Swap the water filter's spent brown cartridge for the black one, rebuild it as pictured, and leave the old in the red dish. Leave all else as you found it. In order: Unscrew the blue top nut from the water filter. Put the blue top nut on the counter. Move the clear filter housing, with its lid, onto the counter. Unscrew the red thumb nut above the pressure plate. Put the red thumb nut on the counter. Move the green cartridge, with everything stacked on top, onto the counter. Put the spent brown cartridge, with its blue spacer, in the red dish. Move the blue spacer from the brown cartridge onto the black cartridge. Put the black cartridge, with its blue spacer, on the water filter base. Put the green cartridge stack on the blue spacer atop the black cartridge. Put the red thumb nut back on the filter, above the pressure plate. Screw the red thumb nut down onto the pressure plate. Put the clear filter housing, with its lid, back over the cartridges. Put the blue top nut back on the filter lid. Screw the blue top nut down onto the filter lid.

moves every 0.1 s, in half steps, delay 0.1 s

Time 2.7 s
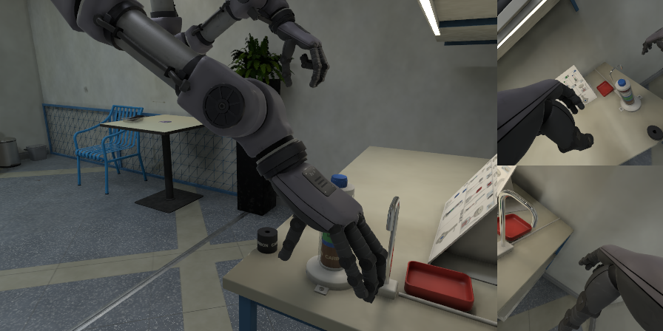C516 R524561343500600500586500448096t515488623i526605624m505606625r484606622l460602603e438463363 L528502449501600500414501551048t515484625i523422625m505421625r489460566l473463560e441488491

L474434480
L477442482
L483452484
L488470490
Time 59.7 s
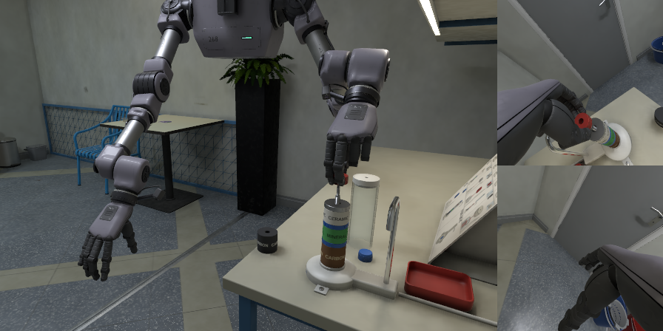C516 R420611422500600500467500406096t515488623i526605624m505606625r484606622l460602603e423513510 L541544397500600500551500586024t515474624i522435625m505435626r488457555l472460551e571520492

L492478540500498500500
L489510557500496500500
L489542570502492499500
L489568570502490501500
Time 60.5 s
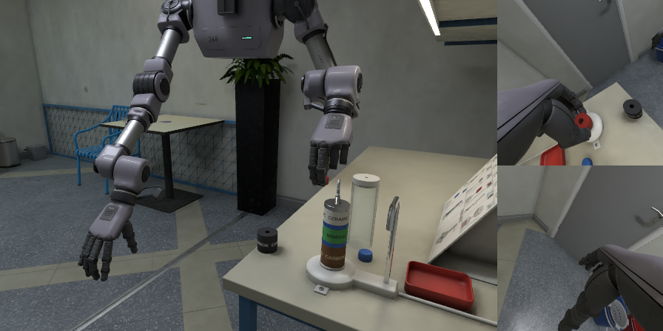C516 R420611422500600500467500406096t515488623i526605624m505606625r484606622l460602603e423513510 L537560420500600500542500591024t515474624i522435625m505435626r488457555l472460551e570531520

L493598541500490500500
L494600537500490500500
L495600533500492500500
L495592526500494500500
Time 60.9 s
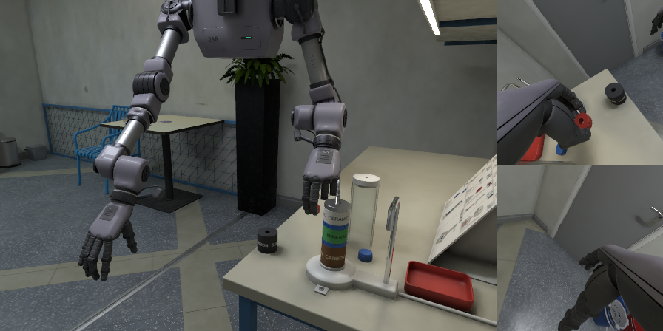C516 R420611422500600500467500406096t515488623i526605624m505606625r484606622l460602603e423513510 L536579428500600500535500594024t515474624i522435625m505435626r488457555l472460551e564534529

L497576519
L499554511
L498538507t502487497i499507498m500507498
L499520502t501496499i500502499m500502499
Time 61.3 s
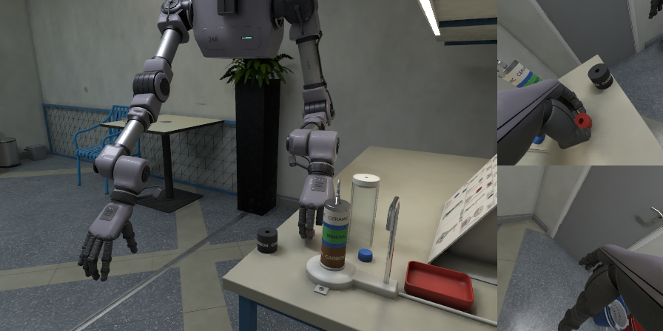C516 R420611422500600500467500406096t515488623i526605624m505606625r484606622l460602603e423513510 L535597433500600500533500594024t515474624i522435625m505435626r488457555l472460551e558536534

Lt500501500i500499500m500499500
hold
Li500499500m500499500
Lt500501500i500499500m500499500
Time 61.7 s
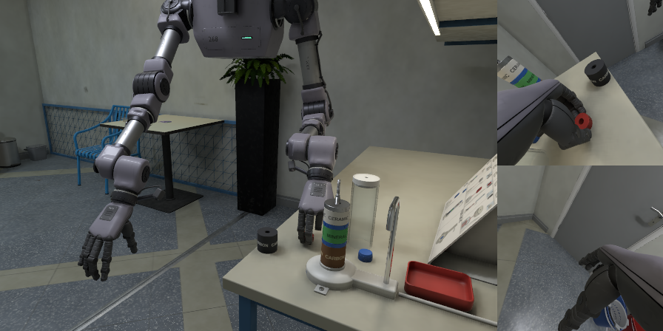C516 R420611422500600500467500406096t515488623i526605624m505606625r484606622l460602603e423513510 L535598433500600500533500594027t515476624i522434625m505434626r488457555l472460551e557536534

Lt500503500i500497500m500496500
Lt500507500i501492500m500490500r500501503l500501502
Lt500511500i501487500m500486500r500501505l500501504
Lt500511500i501487500m500486500r500501506l500501504
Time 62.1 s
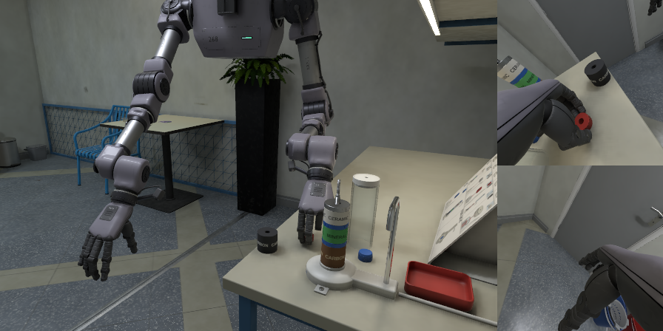C516 R420611422500600500467500406096t515488623i526605624m505606625r484606622l460602603e423513510 L535598433500600500533500594032t515478624i522431625m505431625r488457556l472461551e557536534

Li501490500r500501505l500501505
Lt500499500m500494499r500501505l500501505
Li500502500r500501504
Lt500496500i500505500m500499500r500501503
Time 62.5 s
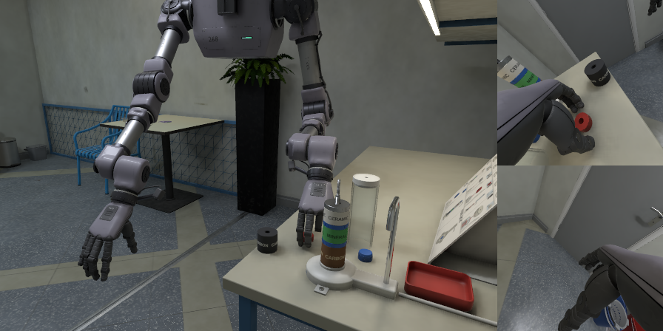C516 R420611422500600500467500406096t515488623i526605624m505606625r484606622l460602603e423513510 L535598433500600500533500594055t515487624i524417625m505417625r489459564l473462558e557536534

Lt500494499i500502500m500501500
Lt501488499i500504500m500506500r500500498l500500498
Lt501482497i500507499m500510499r500500497
L500496500l500500498
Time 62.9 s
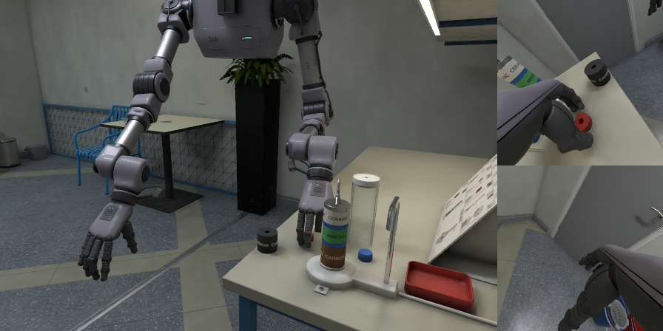C516 R420611422500600500467500406096t515488623i526605624m505606625r484606622l460602603e423513510 L535598433500600500533500594043t515478624i523421625m505419624r489460565l473462558e557536534

L501470498500498500500t500497500i500502500m500502500r500500499
L503438495501492502500t499514502i501493501m500493501r500500502l500500501
L506412492502480506500t499523503i501489501m500489502r500500503l500500503
L509398489503468512500t499520501i501490500m500491501r500500503
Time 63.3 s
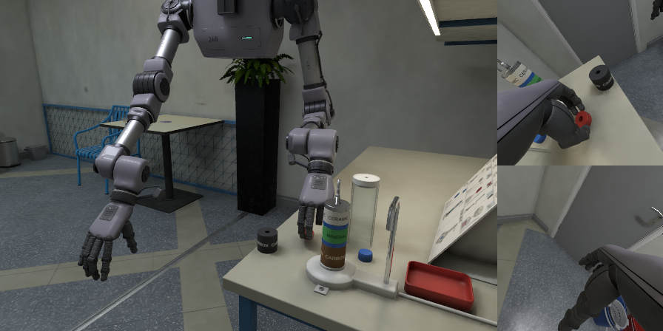C516 R420611422500600500467500406096t515488623i526605624m505606625r484606622l460602603e423513510 L535589432498600500528500596039t515476624i523422625m505421625r489460564l473462557e560535534

L512392484503458518500t500512500
L514392477502452520500
L516394475500450521500
L518396470500446521500
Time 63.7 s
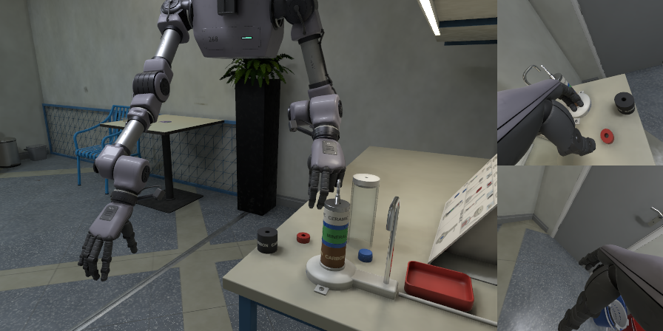C516 R420611422500600500467500406096t515488623i526605624m505606625r484606622l460602603e423513510 L538565428485599499496501600062t515492624i524414625m505415625r489460566l473462560e567533530

L521406463497448519500
L522418454495450518500
L521448450494456516500
L521484448493464512500
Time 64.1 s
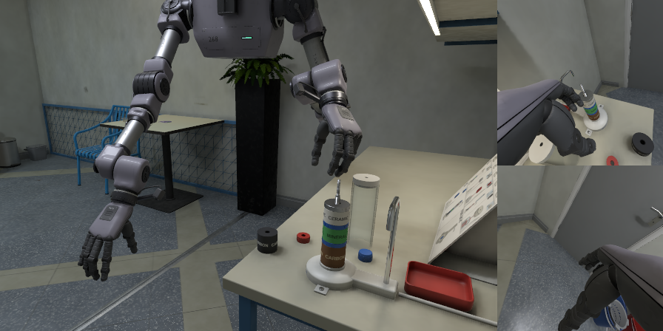C516 R420611422500600500467500406096t515488623i526605624m505606625r484606622l460602603e423513510 L542546419473595488459500591063t515492624i524414625m505414625r489460566l473462560e569531520

L517526443493464512500
L511556445491462511500
L504572455491464511500
L498572465490468509500
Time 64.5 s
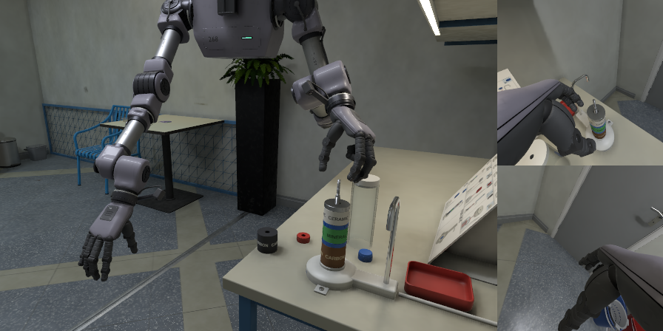C516 R420611422500600500467500406096t515488623i526605624m505606625r484606622l460602603e423513510 L545553407469592474435499576063t515492624i524414625m505414625r489460566l473462560e560533515

L497562474491476505500
L495554481495482504500
L491552482497488503500
L490552480496494501500
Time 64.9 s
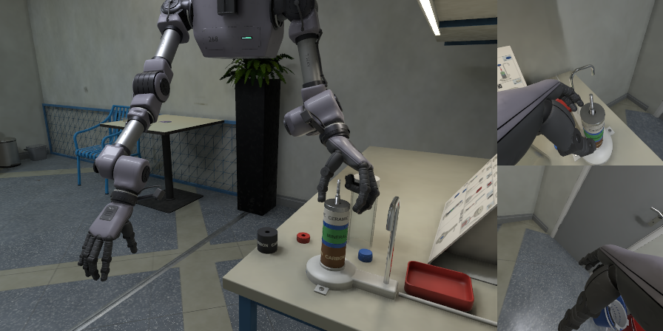C516 R420611422500600500467500406096t515488623i526605624m505606625r484606622l460602603e423513510 L544566401470589465423499564063t515492624i524414625m505414625r489460566l473462560e552534514

L489552482
L489542484
L493524490
L497508497
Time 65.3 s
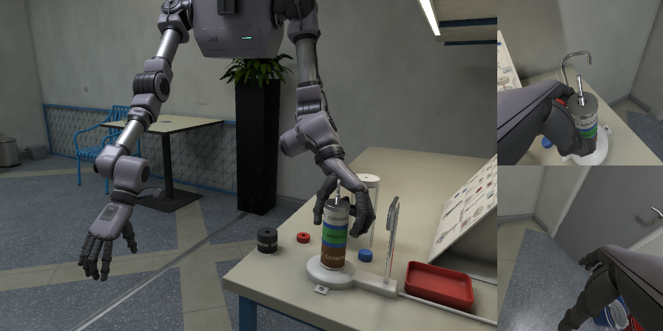C516 R420611422500600500467500406096t515488623i526605624m505606625r484606622l460602603e423513510 L542576397470588464422500563063t515492624i524414625m505414625r489460566l473462560e548534512

hold
hold
L502500501t500497500i500502500m500502500
Lt500494500i499506500m500505500
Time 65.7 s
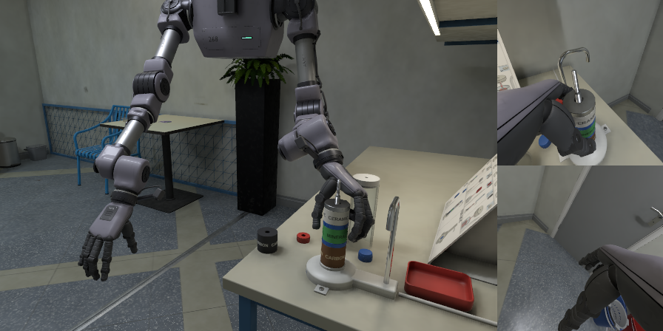C516 R420611422500600500467500406096t515488623i526605624m505606625r484606622l460602603e423513510 L542576397470588464422500563062t515492624i524415625m505415625r489460566l473462560e548534512

Lt500490500i499509500m500509500
Lt500489500i499511500m500511500
Lt500489500i499511500m500511500
Lt500490500i499510500m500507500
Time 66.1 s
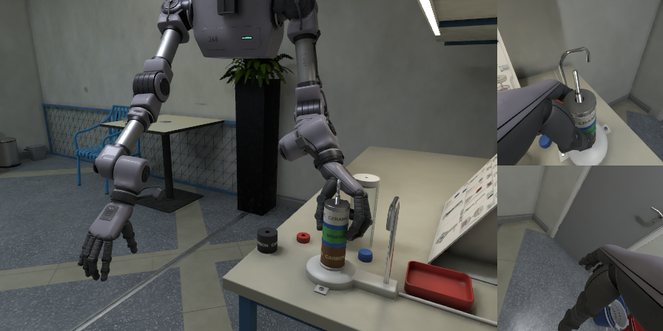C516 R420611422500600500467500406096t515488623i526605624m505606625r484606622l460602603e423513510 L542576397470588464422500563042t515482624i523425625m505425626r489460566l473462560e548534512

Lt500499500i500501500m500501500
Lt501490498i500504499m500504498r500500498l500500498
Lt502482496i499507498m500508497r500500497
L500498500t502479495i499510498m500510497l500500497
L500476500t502478495i499512498m500512497r500500497
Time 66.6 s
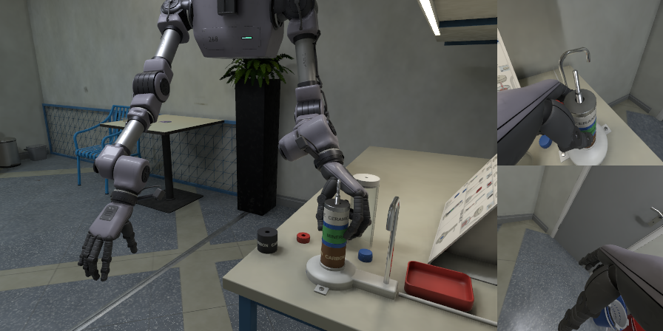C516 R420611422500600500467500406096t515488623i526605624m505606625r484606622l460602603e423513510 L542576397470588464422500563039t515481624i523426625m505426625r489460564l473462558e548534512

L500448500r500500497l500500498
L501424498l500500498
L499414498r500500497l500500498
L499408498
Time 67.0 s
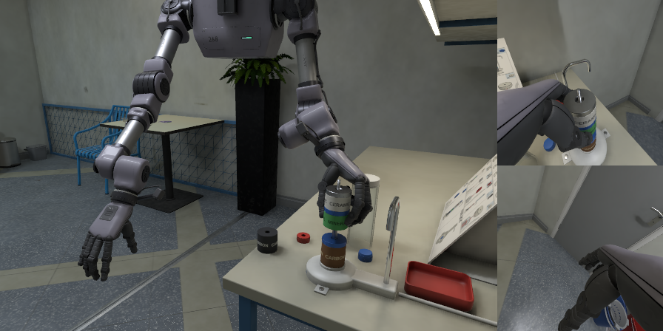C516 R420611422500600500467500406096t515488623i526605624m505606625r484606622l460602603e423513510 L542564398470588463422500563039t515480624i523427626m505427625r489460561l473462555e550534511

L499410498r500499497l500499498
L500416500
L500432500
L500460500r500499498l500499498
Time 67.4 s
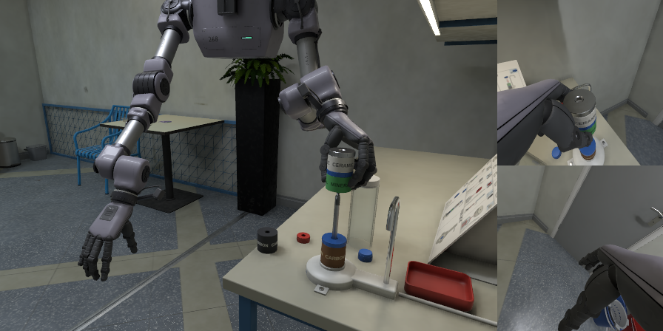C516 R420611422500600500467500406096t515488623i526605624m505606625r484606622l460602603e423513510 L542546398470588463422500563038t515480624i523427626m505427626r488459558l473461553e551532506

L500486500
L500498500
hold
hold
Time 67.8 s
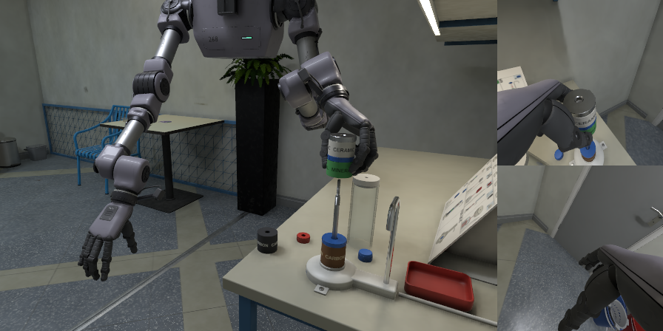C516 R420611422500600500467500406096t515488623i526605624m505606625r484606622l460602603e423513510 L542542398470588464422500563038t515480624i523427626m505427626r488458556l472461552e551532506

hold
L505498524
L510500549
L510504572500498500500
L505504584
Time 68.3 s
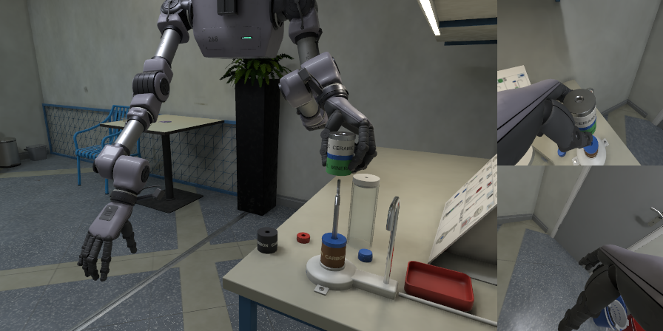C516 R420611422500600500467500406096t515488623i526605624m505606625r484606622l460602603e423513510 L543543405471588463422500563038t515480624i523427626m505427626r488458556l472461552e555534514

L498506596500498500500
L498510602502496499500
L500520604
L504528603500498500500
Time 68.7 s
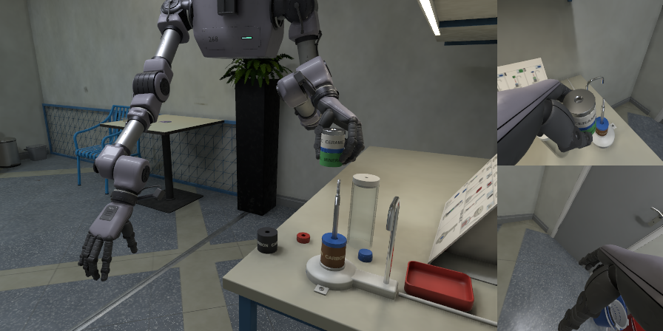C516 R420611422500600500467500406096t515488623i526605624m505606625r484606622l460602603e422512510 L543544425472588463421500561038t515480624i523427626m505427626r488458556l472461552e555536535

L515542596500496500500
L525554582500496500500
L534570567500496500500
L538580552
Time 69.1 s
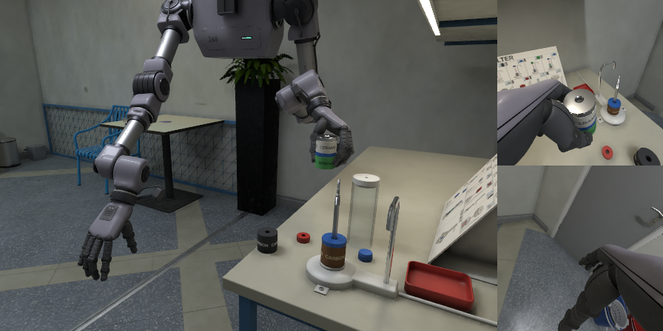C516 R419611422500600500467500406096t515488623i526605624m505606625r484606622l460602603e422512510 L547555445473588462419501559038t515480624i523427626m505427626r488458556l472461552e560531558

L535590536501498502500
L532598526500496500500
L526600518500496500500
L520598511
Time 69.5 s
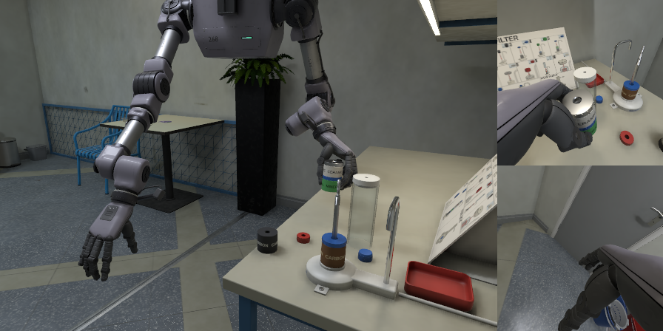C516 R420611422500600500467500406096t515488623i526605624m505606625r484606622l460602603e423513510 L555575452474588461418500557038t514480624i523427626m505428626r488458556l472461552e567527565

L514590506
L509576504
L503554503
L500538500t503483497i499509498m500508498r500499500l500499499
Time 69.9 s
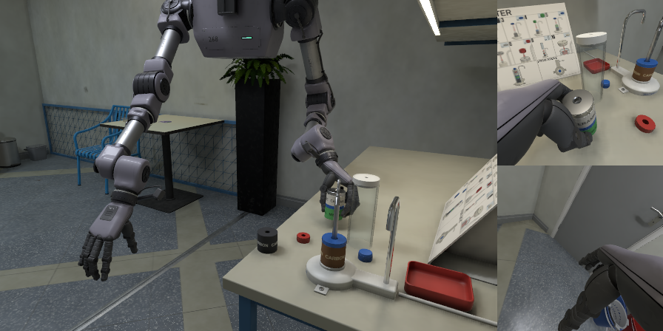C516 R420611422500600500467500406096t515488623i526605624m505606625r484606622l460602603e423513510 L557592454474588461418500557038t514480624i523427626m505428626r488458556l472461552e566528563

L500520500t501494499i500503499m500503499l500499500
Lt500501500i500499500m500499500r500501500l500501500
Lr500501500l500501501
Lt499500500i500499500m500498500
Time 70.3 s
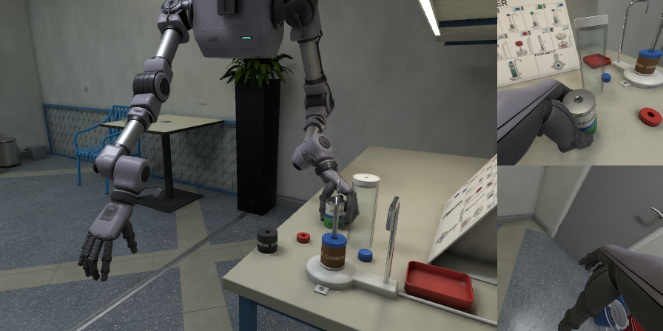C516 R420611422500600500467500406096t515488623i526605624m505606625r484606622l460602603e423513510 L557597454474588461418500557042t514483624i523425626m505427625r488458556l472461552e565529562

Lt499500500i500499500
Lt500503500i500497500m500496501
Lt500506500i501494500m500491501r500501503l500501502
Lt501509500i501491500m500486501r500501505l500501504
Lt500508500i501492500m500483500r500501505l500501505
Lm500485500r500501506l500501505
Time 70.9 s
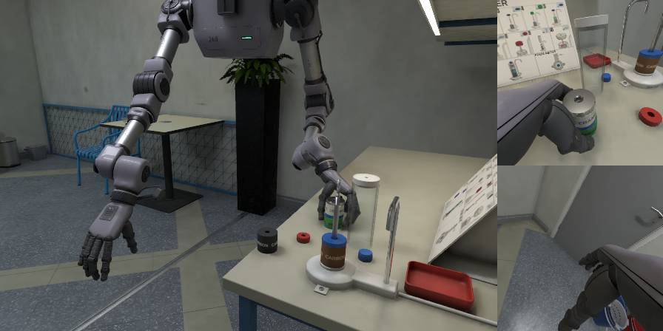C516 R420611422500600500467500406096t515488623i526605624m505606625r484606622l460602603e423513510 L557597454474588461418500557059t515490624i524416626m505417625r489459560l473462555e565529562

Lt500502500m500489500r500501505
Lr500500504l500500502
Lm500497500l500500501
Lm500499500r500500501
Lm500501501r500500501
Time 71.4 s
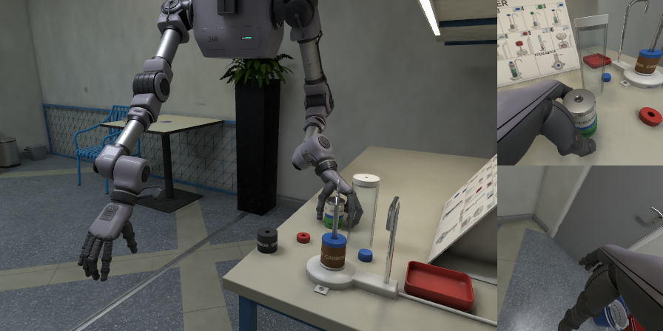C516 R420611422500600500467500406096t515488623i526605624m505606625r484606622l460602603e423513510 L557597454474588461418500557066t515492624i524415626m505408625r489460566l473463559e564529562

Lm500502501
L502498501m500503501
L504482507m500504501
L506462513m500504500
L508450514m500503500
L505444511
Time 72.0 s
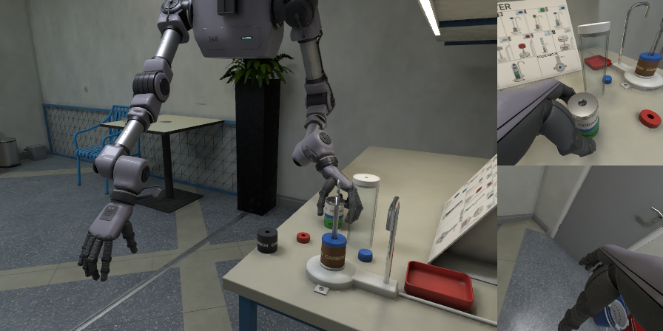C516 R420611422500600500467500406096t515488623i526605624m505606625r484606622l460602603e423513510 L558592456474588461417500556064t515492624i524415626m505412626r489460566l473463559e568526565

L500446508m500501500
L495446505502500499500m500501500
L489432499
L485414492501502498500
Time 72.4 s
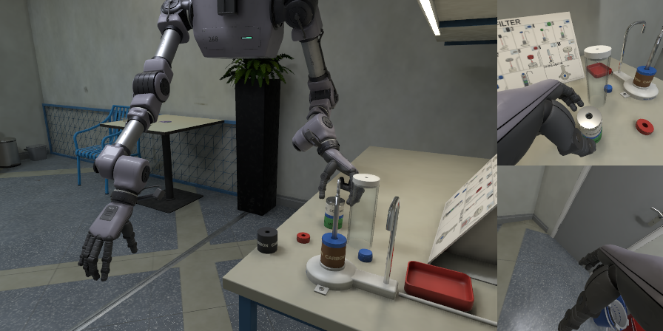C516 R420611422500600500467500406096t515488623i526605624m505606625r484606622l460602603e423513510 L558579457474589462417500556063t515492624i524415626m505414626r489460566l473463559e570524568

L478406481501504498500
L471402471503504497500
L465410456
L460420441502502499500
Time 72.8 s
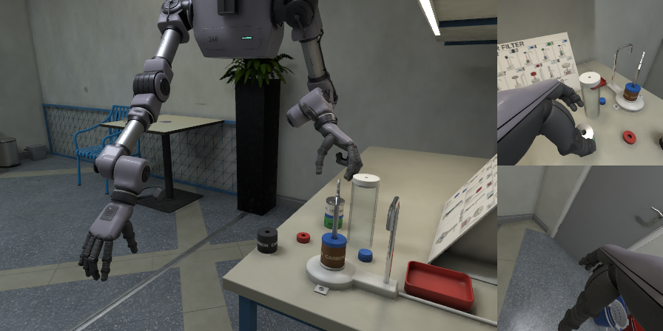C516 R420611422500600500467500406096t515488623i526605624m505606625r484606622l460602603e423513510 L554561454474590464419500558063t515492624i524415626m505414626r489460566l473463559e568526565

L460438424504504499500
L465462412503504497500
L473490404501504498500
L478516400501502498500
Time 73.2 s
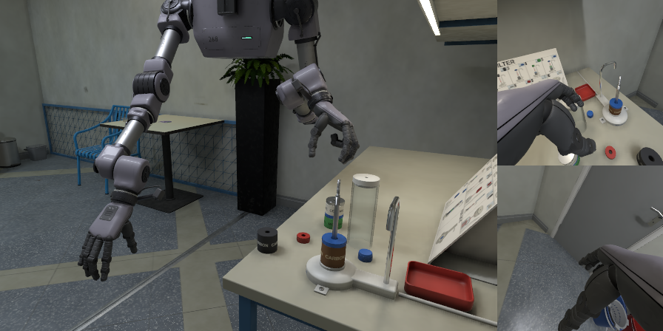C516 R420611422500600500467500406096t515488623i526605624m505606625r484606622l460602603e423513510 L545548436475591466420500560063t515492624i524415626m505414626r489460566l473463559e554536539

L487540404501502498500
L494558412502502499500
L500570421501502498500
L503576429501502498500
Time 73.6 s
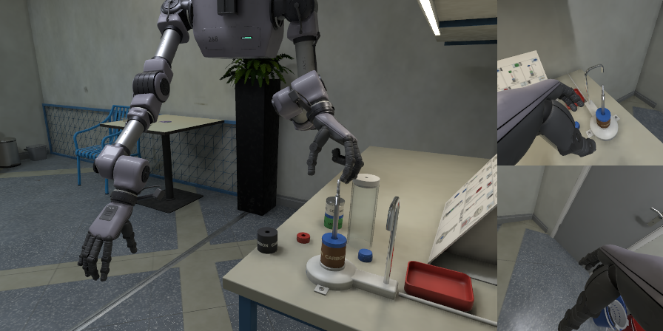C516 R419611422500600500467500406096t515488623i526605624m505606625r484606622l460602603e423513510 L542556418475592469421500562063t515492624i524415626m505414626r489460566l473463559e551536525

L503582437
L503584445500502500500
L503574458
L501564468
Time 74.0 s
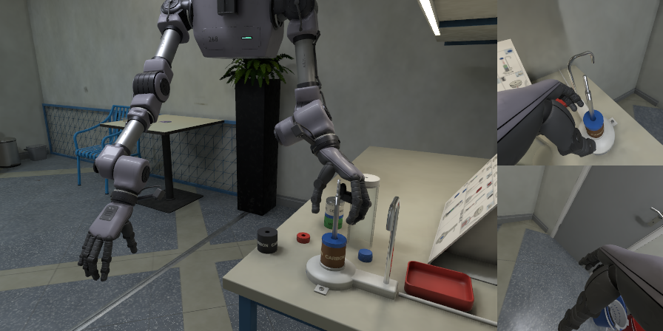C516 R420611422500600500467500406096t515488623i526605624m505606625r484606622l460602603e423513510 L543575402475592471423499563063t515492624i524415626m505414626r489460566l473463559e547535512

L498552480
L496544487
L496524493
L499508498
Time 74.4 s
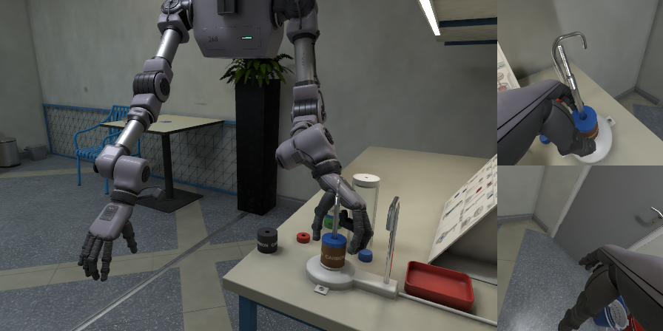C516 R420611422500600500467500406096t515488623i526605624m505606625r484606622l460602603e423513510 L542585397475592470423499563063t515492624i524415626m505414626r489460566l473463559e545534509

hold
hold
Lt500499500i500501500m500502500
L498502501499500498500t500495500i500505500m500505500
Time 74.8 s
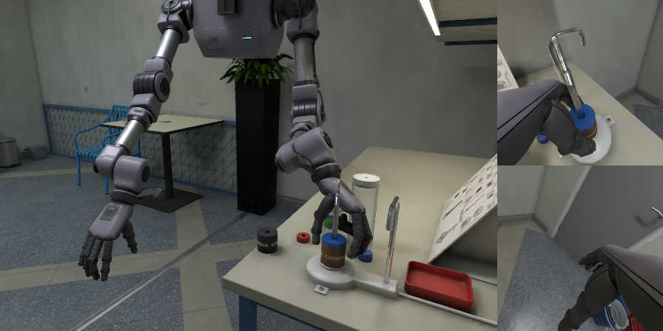C516 R420611422500600500467500406096t515488623i526605624m505606625r484606622l460602603e423513510 L542585397475592470423500563063t515492624i524415626m505414626r489460566l473463559e545534509

Lt500492500i499508500m500509500
Lt500489500i499510500m500511500
Lt500489500i499511500m500511500
Lt500490500i499511500
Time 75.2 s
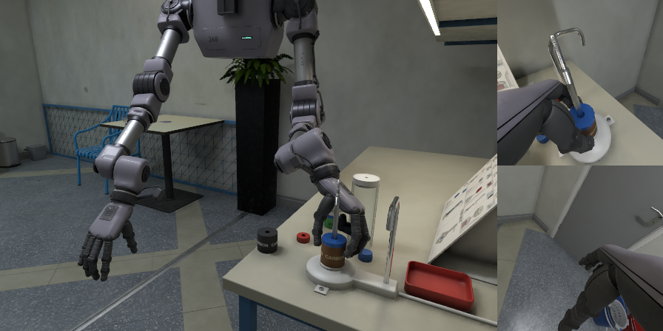C516 R420611422500600500467500406096t515488623i526605624m505606625r484606622l460602603e423513510 L542585397476592470423501563048t515486625i523422626m505422626r489460566l473463559e544534509

Lt500502500i500502500m500501500
Lt501494499i500503499m500504498r500500499
Lt502485497i500507498m500508497r500500497l500500498
L500496500t502477494i499511497m500511496
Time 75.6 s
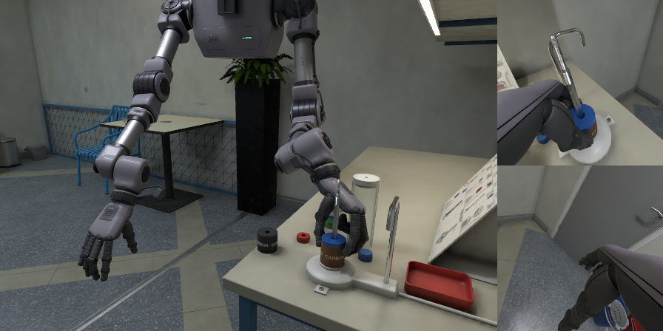C516 R420611422500600500467500406096t515488623i526605624m505606625r484606622l460602603e423513510 L542585397476592470423501563042t515483625i523426626m505426626r489460566l473463559e544534509

L500478500t502479495m500510497r500500497l500500497
L500456500t502478495i499512498m500512497r500500497
L500436500l500500498
L500424500r500500497l500500498
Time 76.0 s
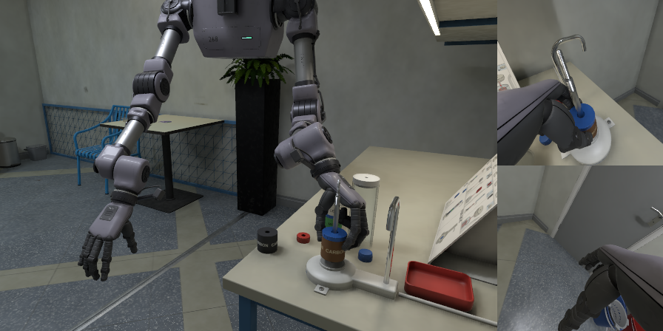C516 R420611422500600500467500406096t515488623i526605624m505606625r484606622l460602603e423513510 L542579397476592470422501563038t515481624i523427625m505427625r489460562l473463556e546534509

L500420500r500500497l500500498
L498420501
L498418499i499513497r500499497l500499498
L500418500
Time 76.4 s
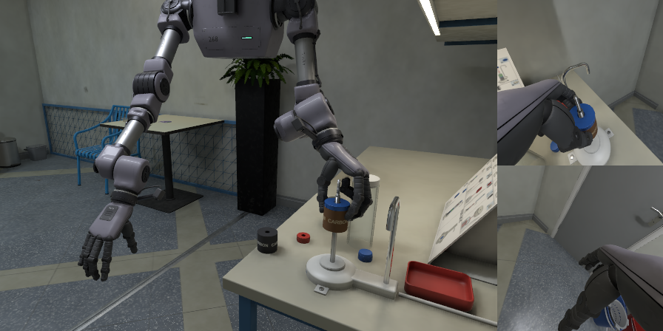C516 R420611422500600500467500406096t515488623i526605624m505606625r484606622l460602603e423513510 L542561397476592470422501563038t515481624i523427626m505428626r489460558l473463554e547533507

L500420500
L498422501t502478495r500499499l500499498
L498430499
L499440498
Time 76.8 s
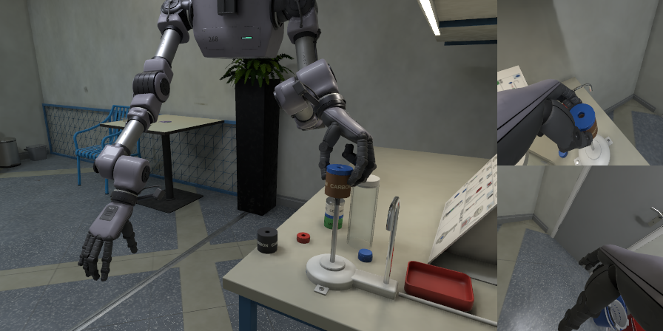C516 R420611422500600500467500406096t515488623i526605624m505606625r484606622l460602603e423513510 L542544398476592470422501563038t515481624i523427626m505428626r488458556l473461552e547531502

L502466499500500500500
L500490500
hold
hold
